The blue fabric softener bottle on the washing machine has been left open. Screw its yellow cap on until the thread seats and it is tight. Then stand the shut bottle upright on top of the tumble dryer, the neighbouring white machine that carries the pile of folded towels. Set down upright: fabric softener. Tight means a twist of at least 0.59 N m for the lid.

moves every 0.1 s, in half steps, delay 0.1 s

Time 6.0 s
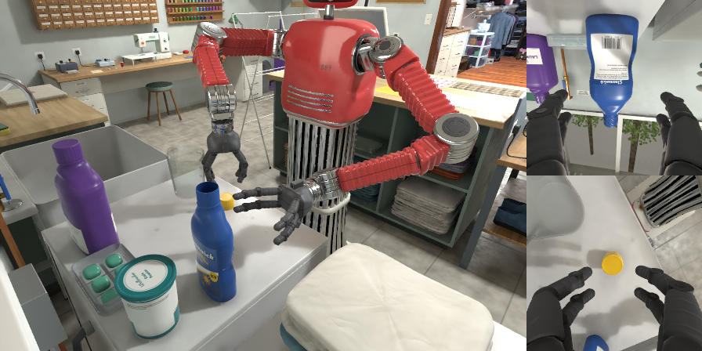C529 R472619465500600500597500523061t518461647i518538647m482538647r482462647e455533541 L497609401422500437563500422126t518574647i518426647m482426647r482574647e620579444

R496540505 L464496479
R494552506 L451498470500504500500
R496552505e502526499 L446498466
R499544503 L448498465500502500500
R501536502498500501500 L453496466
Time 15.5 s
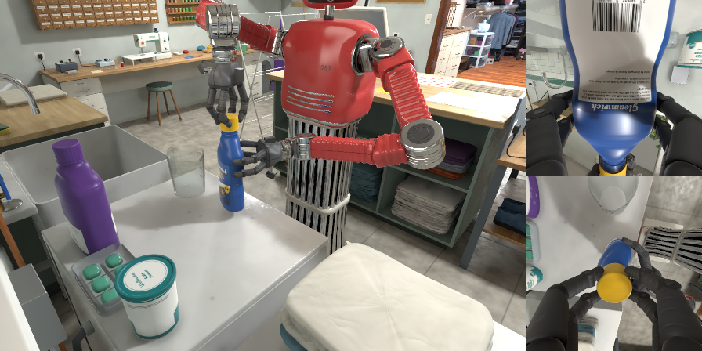C529 R477573461501600501556499583027t519479646i518522646m482523646r482478646e461514542 L477602461407501463537500407102t519559647i518441647m482441647r482559647e601582443

R503502501500562500500i502457474m503457477r502543474 Li503555492m503554493r503445493
R502502503500570500500i502457474m503457477r502543475 Li503555492m503553493r503445493
R502502503501574502500i502457474m503457476r502543475 Li503555492m503553493r503445493
R504500502501574502500i502457474m503457476r502543475 Li503555492m503554493r503445493
R504500502500574500500i502457474m503457477r502543475 Li503555492m503554493r503445493
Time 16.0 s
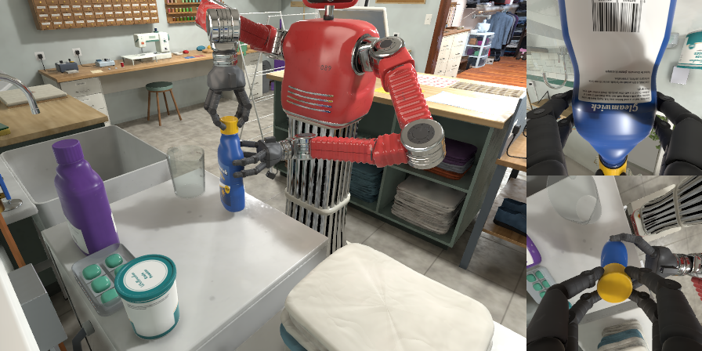C529 R477574461500600501593500537027t519479646i518522646m482523646r482478646e461514542 L477602461407501463537500407102t519560647i518441647m482441647r482559647e601582443

R504500502499574498500i502457474m503457477r503543475 Li503555492m503553493r503445493
R502500503500576500500i503457474m503457477r503543475 Li503555492m503553493r503445493
R502500503500574500500i503457474m503457477r503543475 Li503555492m503553493r503445492
R504500502500576500500i503457474m503457477r503543475 Li503555492m503553493r503445493
R501500502502574499500i503457474m503457477r503543475 Li503555492m503553493r503445493
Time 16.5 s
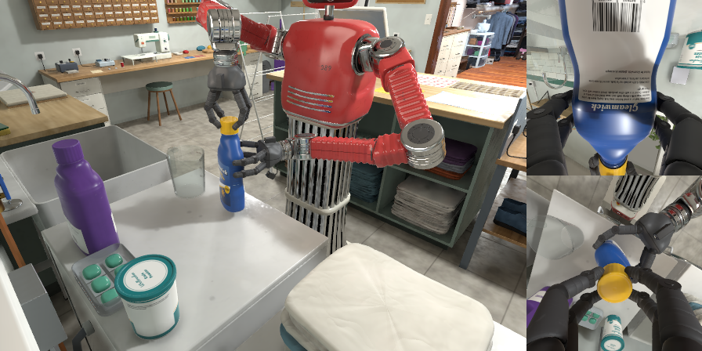C529 R477574461500600500595501467027t519479646i518522646m482523646r482478646e462513542 L477602461407501463537500407102t519560647i518441647m482441647r482559647e601582443

R501500502501574497500i503457474m503457477r503543475 Li503555492m503553493r503445493
R504500502499574498500i503457474m503457477r503543475 Li503555492m503553493r503445492
R502500503500576500500i503457474m503457477r503543475 Li503555492m503553493r503445492
R502500503500576500500i503457474m503457477r503543475 Li503555492m503553493r503445493
R501500502500576500500i503457474m503457477r503543475 Li503555492m503553493r503445493
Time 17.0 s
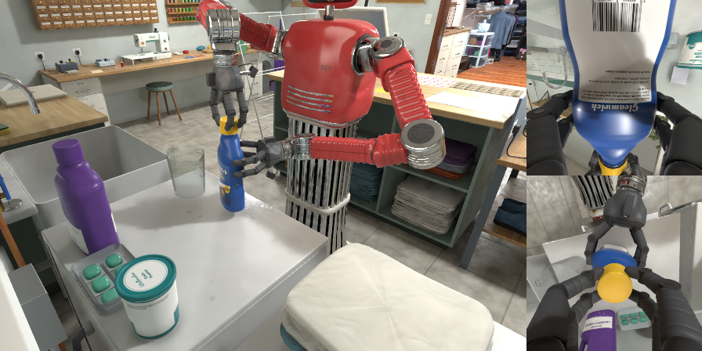C529 R477574461500600500551500414027t519479646i518522646m482523646r482478646e462512542 L477602461407501463537500407102t519560647i518441647m482441647r482559647e601582443

R501500502500576500500i503457474m503457477r503543475 Li503555492m503553493r503445493
R502500503502576499500i503457474m503457477r503543475 Li503555492m503553493r503445492
R502500503502576499500i503457474m503457477r503543475 Li503555492m503553493r503445492
R501500502500574500500i503457474m503457477r503543475 Li503555492m503554493r503445493
R502500503500574500500i503457474m503457477r503543475 Li503555492m503554493r503445493
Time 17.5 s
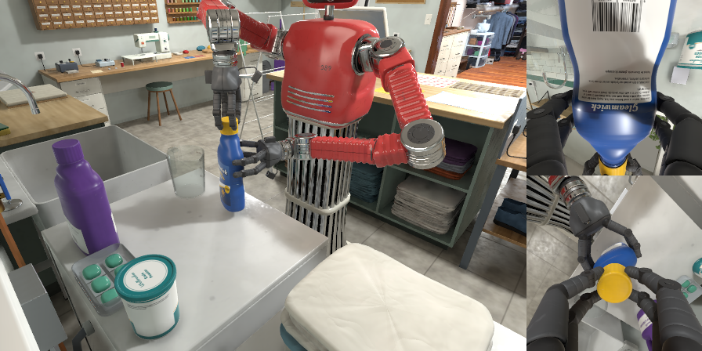C529 R477574461500600501483501402027t519479646i518522646m482523646r482478646e463511542 L477602461407501463537500407102t519560647i518441647m482441647r482559647e601582443

R502500503500576500500i503457474m503457477r503543475 Li503555492m503553493r503445492
R502500503500576500500i503457474m503457477r503543475 Li503555492m503553493r503445492
R502500503500574500500i503457474m503457477r503543475 Li503555492m503553493r503445493
R502500503502572499500i503457474m503457477r503543475 Li503555492m503554493r503445493
R502502503502574499500i503457474m503457477r503543475 Li503555492m503554493r503445492
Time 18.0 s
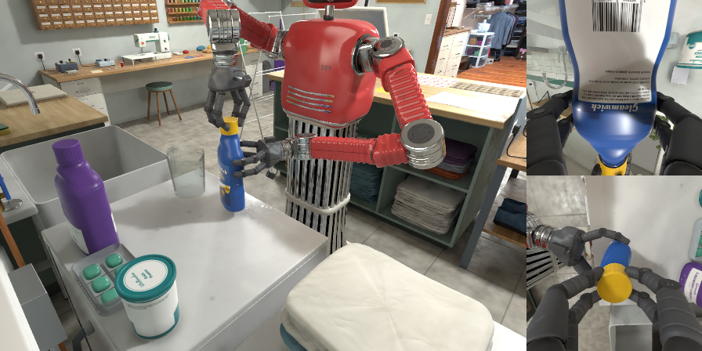C529 R477575461500600500419501441027t519479646i518522646m482523646r482478646e464509542 L477602461407501463537500407102t519559647i518441647m482441647r482559647e601582443

R502500503500572500500i503457474m503457477r503543475 Li503555492m503554493r503445492
R502500503500568500500i503457474m503457477r503543475 Li503555492m503554493r503445492
R502500503502564499500i503457474m503457477r503543475 Li503555492m503554493r503445493
R502502503502554499500i503457474m503457477r503543475 Li503555492m503554493r503445493
R502500503500546500500i503457474m503457477r503543475 Li503555492m503553493r503445493
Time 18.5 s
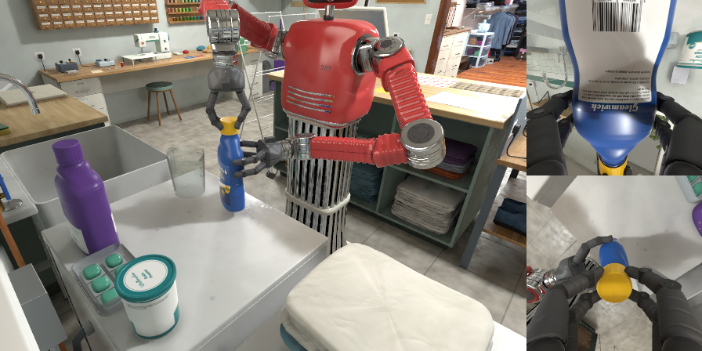C529 R477575461500600500400500494027t519479646i518522646m482523646r482478646e465508542 L477602461407501463537500407102t519559647i518441647m482441647r482559647e601582443

R502500503500542500500i503457474m503457477r503543475 Li503555492m503554492r503445492
R502500503500542500500i503457474m503457477r503543475 Li503555492m503554492r503445492
R502500503502542499500i503457474m503457477r503543475 Li503555492m503554493r503445492
R502500503502540499500i503457474m503457477r503543475 Li503555492m503553493r503445492
R502502503500540500500i503457474m503457477r503543475 Li503555492m503554492r503445492
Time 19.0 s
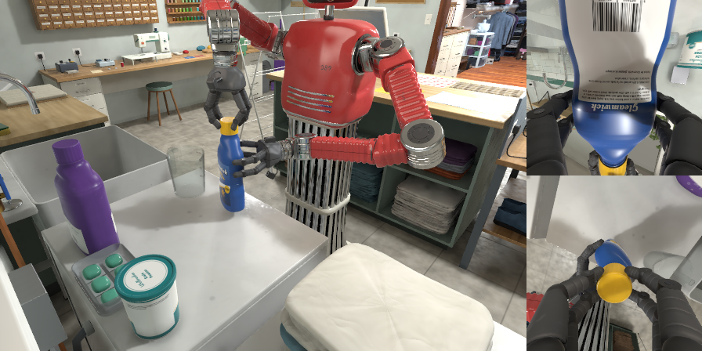C529 R477575461500600500406500534027t519479646i518522646m482523646r482478646e466507542 L477602461407501463537500407102t519559647i518441647m482441647r482559647e601582443

R502500503500542500500i503457474m503457477r503543475 Li503555492m503554493r503445492
R502500503499544498500i503457474m503457477r503543475 Li503555492m504553493r504445492
R502500503499542498500i503457474m503457476r503543475 Lt498464498i503555492m504553493r504445492
R502500503502544499500i503457475m503457477r503542475 Li504555492m504553493r504445492
R502500503502540499500i503457475m503457477r503542475 Li504555492m504554493r504445492
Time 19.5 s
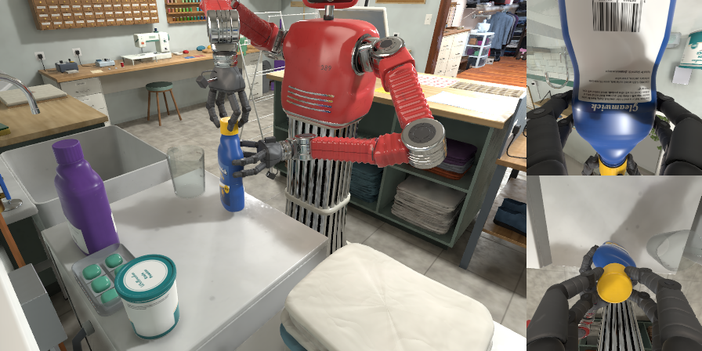C529 R477575461500600500424500565027t518479646i518522646m482524646r482478646e466505542 L477602461406501465535500406102t519559647i518441647m482441647r482559647e602582443

R502496503498492501500i503458475m503457477r503542475 L501494502500500500500i504555492m504554493r504445492
Ri503458475m503457477r503542475 L501494502i504555492m504553493r504446492
Ri503457474m503457476r503543474 Li504555492m504553492r504445492
R502498503502500499500i503457474m503458477r503543475 Li504555492m504553493r504446493
Ri503457474m503458477r503543475 Li504555492m504553493r504445493
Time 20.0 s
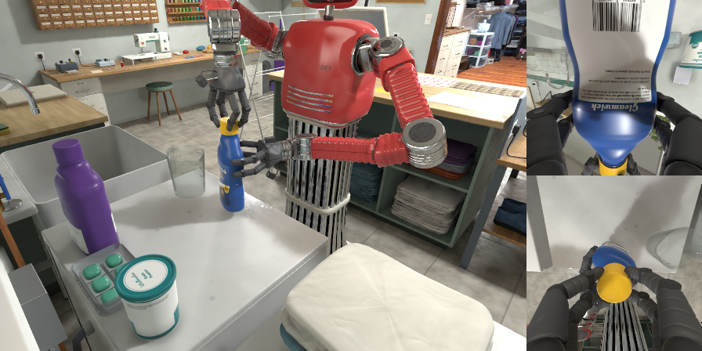C529 R477575461500600500425500566027t519479646i518522646m482523646r482478646e466505542 L477602461406501465535500406102t519560647i518441647m482441647r482559647e602582442

Ri503457474m503458477r503543474 Li504555492m504553493r504445492
Ri503457474m503458476r503543474 Li504555492m504553493r504445492
R501494502t499521491i502468484m502468486r502533484 Li504555492m504553493r504445492
Rt500506498i501490497m501490497r501510497 Li504555492m504553493r504445493
Rt500499500i500500501m500500501r500500501 Li504555492m504553493r504445492
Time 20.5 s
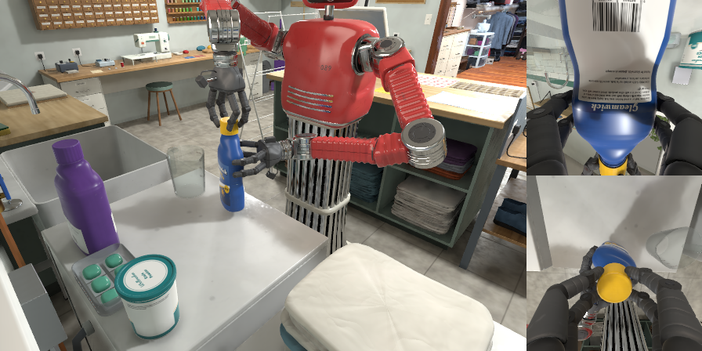C529 R477575461500600500425500566028t519479646i518523646m482523646r482477646e466506542 L477602461406501465535500406102t519560647i518441647m482441647r482559647e602582442

Ri500500501m500501500r500499500 Li504555492m504553493r504445492
Ri500500499 Li504555492m504553493r504445492
Rt500500499i500500499m500500499r500500499 Li504555492m504553493r504445492
Rt500497499i500502499m500502499r500498499 Li504555492m504553493r504445492
Rt499492500i500507500m500507500r500493500 Li504555492m504553493r504445492
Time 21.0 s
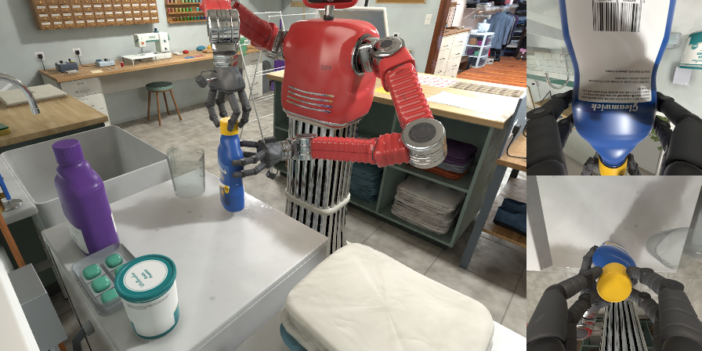C529 R477575461500600500424500565033t519476645i518525646m482526646r482474646e466506542 L477602461406501465535500406102t519560647i518441647m482441647r482559647e602582442

Rt499487501i500512500m500512500r500488500 Li504555492m504553493r504445492
Rt499486501i500514500m500515500r500487500 Li504555492m504553493r504445492
Rt500491500i500509500m500509500r500492500 Li504555492m504553493r504445492
Rt500497500m500504500 Li504555492m504553493r504445492
R502496503 Li504555492m504553493r504445492
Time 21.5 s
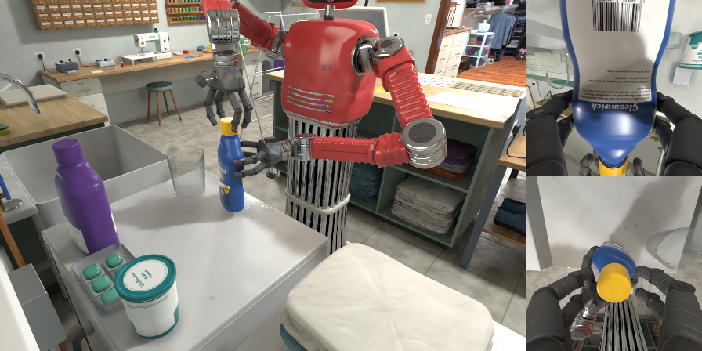C529 R477575461500600500424500565062t518461646i518539646m482540646r482462646e466506542 L477602461406501465535500406102t519560647i518441647m482441647r482559647e602582442

R502492503 Li504555492m504553493r504445492
R502486503 Li504555492m504553493r504445492
R502470503 Li504555492m504553493r504445492
R502454506 Li504555492m504553493r504445492
R500444514e506470516 L506492498i504555492m504553493r504445492
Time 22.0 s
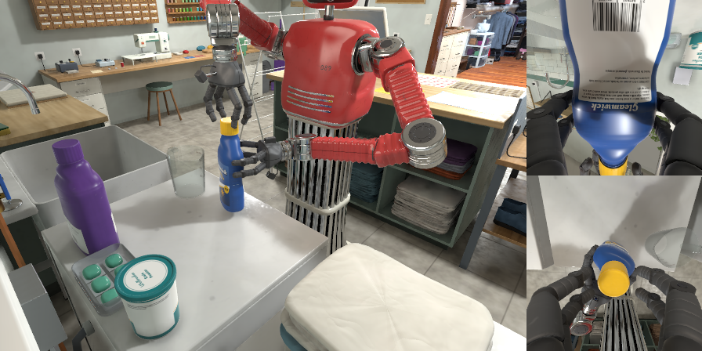C529 R477570461500600500424500565062t519461646i518539646m482540646r482462646e467505543 L477603461406501465535500406102t519560647i518441647m482441647r482559647e602582442

R496442527 L512492492498498501500i504555492m504553493r504445492
R493450543 L524492479498494501500i504555492m504553493r504445492
R490460553 L539494462500492500500i504555492m504553493r504445492
R488472557 L556492443500490500500i504555492m504553493r504445492
R490476553 L570492429500488500500i504555492m504553493r504445492
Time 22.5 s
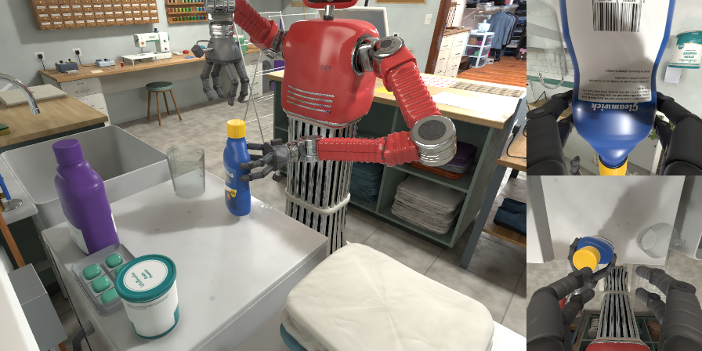C529 R474558471500600500424500565062t519461646i518539646m482540646r482462646e464496551 L484602455408501461539500408102t519560647i518441647m482441647r482559647e607580442

R495482539 L577492421498486501500i504555492m504553493r504445492
R497488524 L574492421498486501500i504555492m504553493r504445492
R499494513 L575494418500486500500i504555492m504553493r504445492
L574494424500486500500i504555492m504553493r504445492
L578492426498484501500i504555492m504553493r504445492
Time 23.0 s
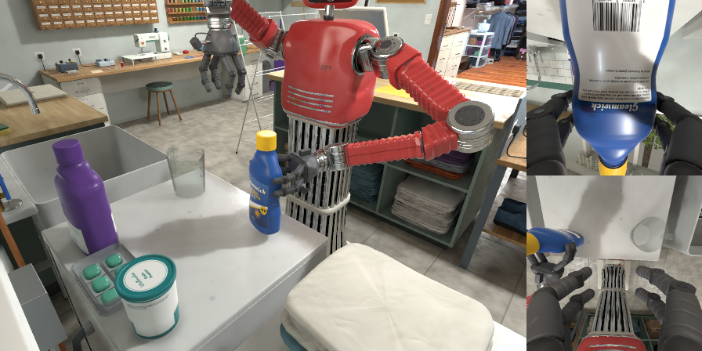C529 R473556478500600500424500565062t519461646i518539646m482540646r482462646e459492559 L504602433413501450550500413102t519560647i518441647m482441647r482559647e627571443

L582492432498486501500i504555492m504553493r504445492
L588494445500486500500i504555492m504553493r504445492
L595494455500486500500i504555492m504553493r504445492
L601492463500488500500i504555492m504553493r504445492
L604492468498488501500i504555492m504553493r504445492
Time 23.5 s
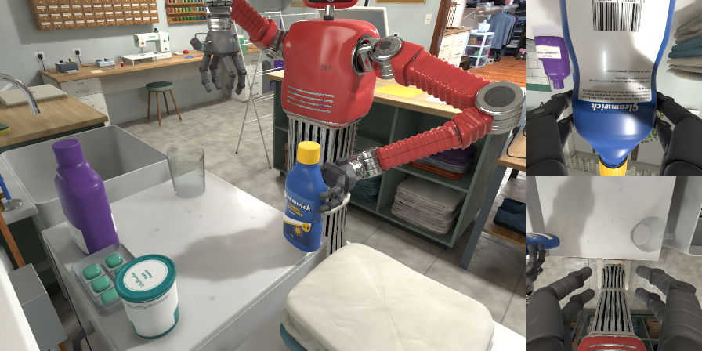C529 R473556478500600500424500565062t519461646i518539646m482540646r482462646e459492559 L528602417421501439561500421102t519560647i518441647m482441647r482559647e644561448

L604494471498486501500i504555492m504553493r504445492
L600496466500488500500i504555492m504553493r504445492
L594496456500490500500i504556492m504553493r504445492
R501496502 L586500445500490500500i504555492m504553493r504445492
L572504432498492501500i504555492m504553493r504445492
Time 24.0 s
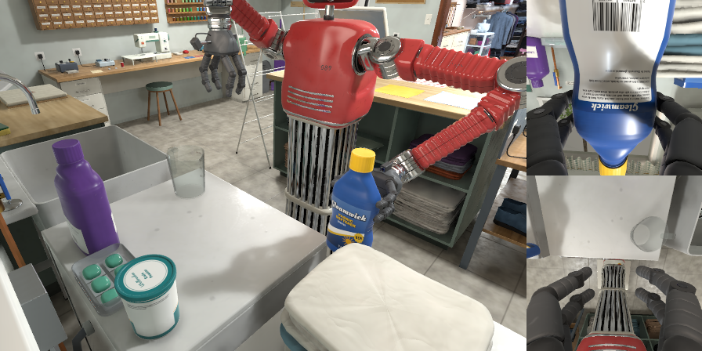C529 R473556478500600500424500565062t519461646i518539646m482540646r482462646e459492559 L555602406427501431569500427102t519560647i518441647m482441647r482559647e658548457

L557506430i504555492m504553493r504445492
L540508444500496500500i504556492m504553493r504445492
L528510462i504555492m504553493r504445492
R501496504 L512508482i504555492m504553493r504445492
L504504495i504555492m504553493r504445492
